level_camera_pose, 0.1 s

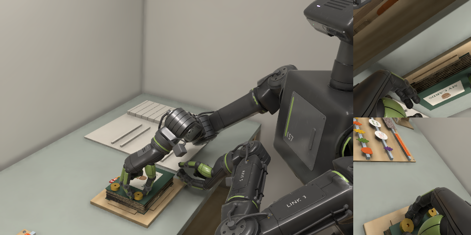R -63 613 815, 0 100 -6, -98 -1 -18, 17, tips 13 31 124, 23 65 125, 6 61 123, -10 43 56, -22 42 51. L 56 590 903, -91 0 42, -4 -99 -10, 14, tips 15 -32 124, 24 -61 125, 6 -61 125, -10 -40 66, -22 -40 59. Base. Camera 1528, 3 42 90, 100 -7 0
R484653454500600494402499482017t500500500i500500500m500500500r500500500l500500500 L514647476409500542496401490014t500500500i500500500m500500500r500500500l500500500 B500500500

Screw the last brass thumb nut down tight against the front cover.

R484653453501600495402500481002t506512497i500497499m500499500 L514647476409500542496401489014m500500499
